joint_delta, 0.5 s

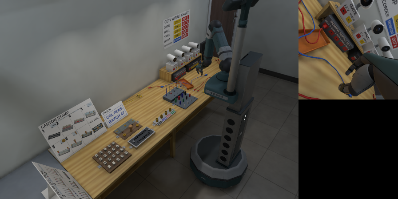R joints 36 43 131 -38 -25, 436 -272 97, -2 -30 -96, 96 -28 6, 16, tips 15 25 125, 15 69 126, 6 44 74. Torso joints 719. Base. Camera -535 1491 1243, 56 -58 -59, -75 -66 -6

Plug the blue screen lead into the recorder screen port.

R350500497520728499t500500500i500501500m500499500
